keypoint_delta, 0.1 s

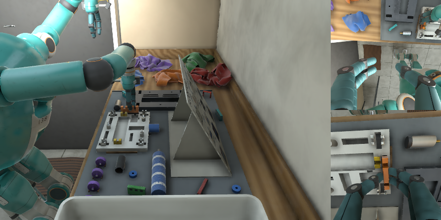R -150 545 1011, 0 100 -1, -2 1 100, 7, tips 0 -12 145, 12 12 146, -12 12 146. L -316 286 1229, 0 100 0, 2 0 -100, 42, tips 0 30 145, 12 -29 146, -12 -29 146. Base. Camera 606, 0 49 87, 100 0 0

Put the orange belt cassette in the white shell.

R499500497501500512502499498t500512495i500490496m500492497 L500500500500500496500500505t500500500i500500500m500500500
